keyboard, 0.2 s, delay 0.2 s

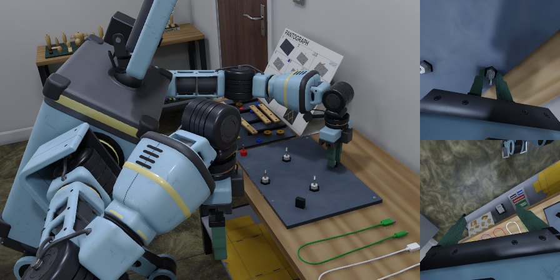R -21 513 613, 0 100 -1, 3 1 100, 110. L 317 719 1138, 0 100 0, 67 0 74, 25. Base. Camera 744, -4 48 88, 100 8 0

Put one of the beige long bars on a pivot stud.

L> a8 r30 w10 e1
